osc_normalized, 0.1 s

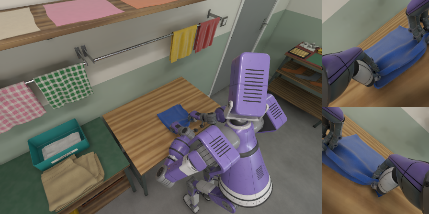R 412 -97 18, 21 1 -98, 97 9 21, 1, tips 15 42 122, 22 58 125, 3 57 125, -12 53 122. L 410 66 17, 21 -2 -98, -97 8 -21, 0, tips 19 -43 122, 23 -58 126, 4 -54 124, -12 -51 122. Base. Camera -60 556 1052, 53 -39 -75, -57 -82 2

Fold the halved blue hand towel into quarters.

[0.013, -0.001, 0.026, 0.001, 0.014, 0.000, 1.00, 0.000, 0.000, 0.000, 0.000, 0.000, 0.000, 0.000, 0.000, 0.000, -0.001, -0.007, 0.002, 0.020, -0.002, 0.026, 0.000, 0.000, 0.000, 1.00, 0.000, 0.000, 0.000, 0.000, 0.000, 0.000, 0.000, 0.000, 0.000, 0.000, 0.000, 0.000, 0.000, 0.000, 0.000]
